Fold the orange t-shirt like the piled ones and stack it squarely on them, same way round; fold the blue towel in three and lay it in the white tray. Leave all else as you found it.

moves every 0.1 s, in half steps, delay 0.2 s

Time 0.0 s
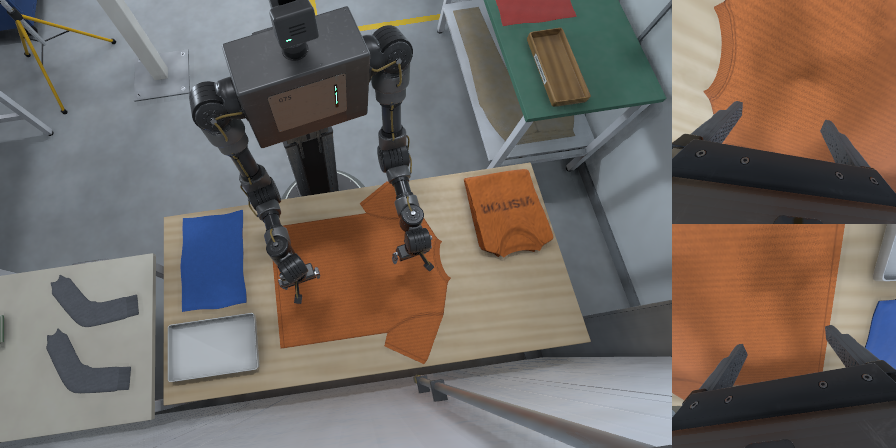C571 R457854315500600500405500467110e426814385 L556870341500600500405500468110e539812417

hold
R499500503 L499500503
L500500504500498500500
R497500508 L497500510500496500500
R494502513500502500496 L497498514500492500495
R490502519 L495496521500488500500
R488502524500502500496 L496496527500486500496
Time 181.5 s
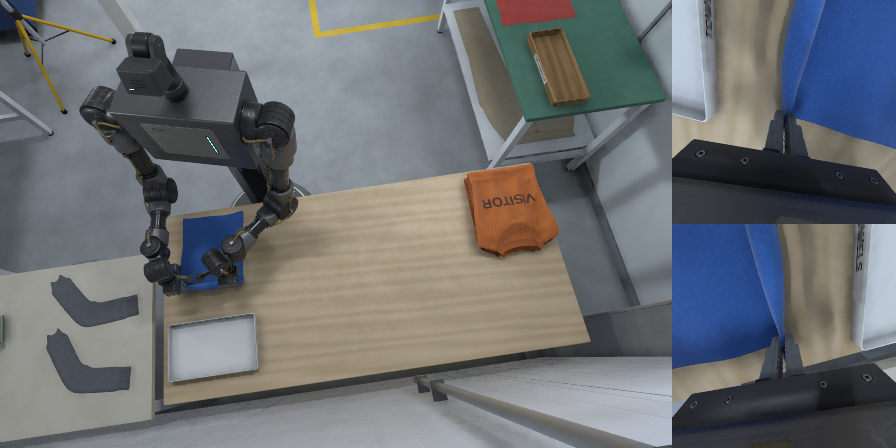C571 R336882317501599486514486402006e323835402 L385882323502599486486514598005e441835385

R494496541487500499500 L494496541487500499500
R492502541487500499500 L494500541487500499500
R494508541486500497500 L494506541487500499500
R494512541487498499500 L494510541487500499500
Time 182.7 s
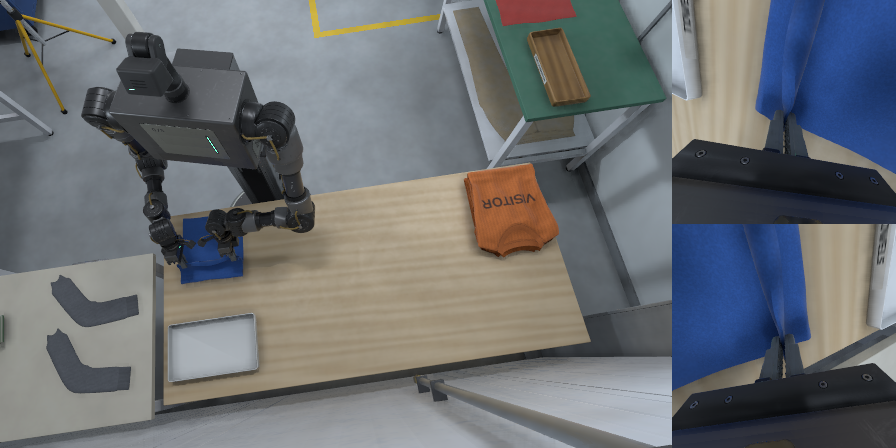C571 R333887340505591459512459410006e304836437 L382887347505591459488542590005e456829368

R497518520489500500500 L497518520491500499500
R498516516493500498500 L499514515493500498500
R500510511496500500500 L498510511496500500500
R498506507
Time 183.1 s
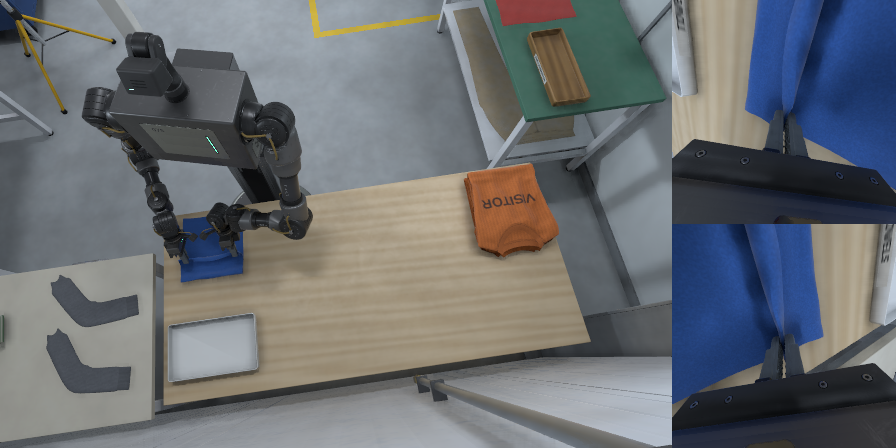C571 R332891345506588452512452413006e298834442 L382891351506588452488548587005e453826362

R499502503497500499500 L501502504497500499500
hold
L500500500
hold
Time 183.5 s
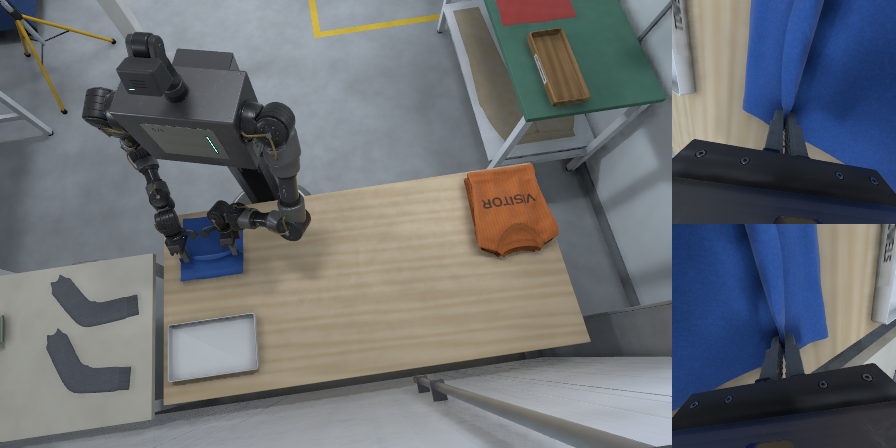C571 R332892346507587450512450414006e297833444 L382892353507587450488550586005e451826362

hold
R501502502507500502505 L499500503507500502510
R501502504511500502512 L500500504513500501513
R500500506520498503500 L498502507520500503500
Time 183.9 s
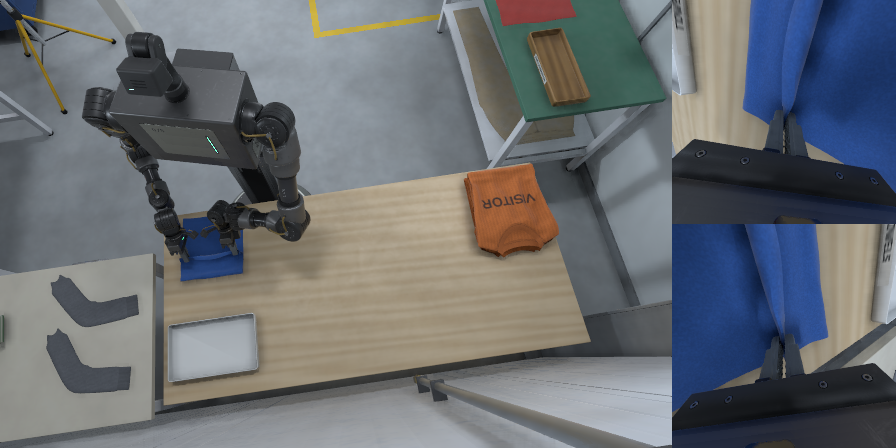C571 R332893346507587452512451414006e298834443 L381892353507587452488549586010e452827362

R499500509527500504515 L499502509525500503508
R499500509530500506500 L498502511527500504500
R498502511530500506508 L499500509529500504509
R497502510529500504500 L497500510530500506500
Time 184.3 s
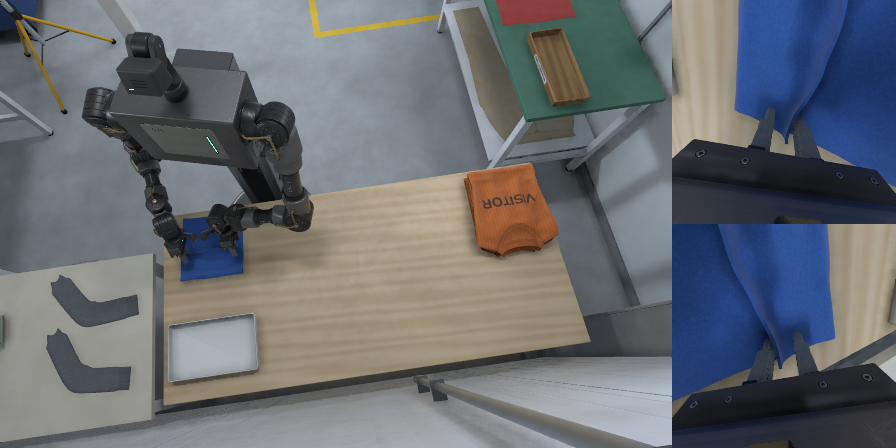C571 R332893347504594466513466407026e304836439 L381893354505594467487534593026e456832376

R497502510529500504504 L499502509527500504503
R499502509525500503500 L501502508523500504500
R500502506520500503500 L500502504516500502500
L499502503509500501500
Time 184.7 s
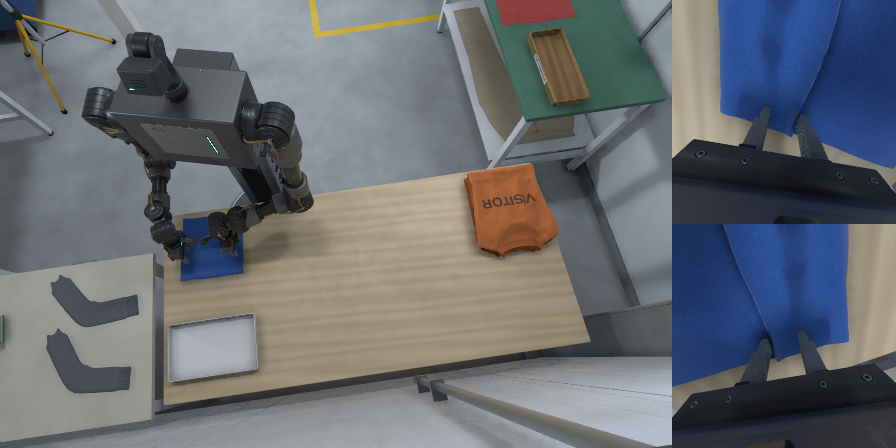C571 R331893349502599485514484402038e318838434 L381893356502599486487514598038e451837395

hold
hold
hold
R500496500 L500494500
